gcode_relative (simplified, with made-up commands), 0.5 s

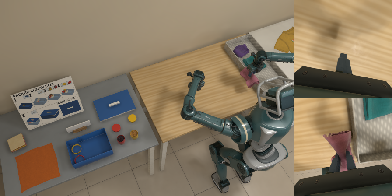R 428 -176 974, 1 1 -100, 4 -100 -1, 19. L 487 260 908, 0 0 -100, 3 -100 0, 0. Base. Camera -409 993 2601, 49 -19 -85, -38 -93 -1

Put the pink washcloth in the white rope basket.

T1 G91 G1 X-9.5 Y-114.5 Z-11.6 A-0.1 B0.2 C-0.9 S9.9
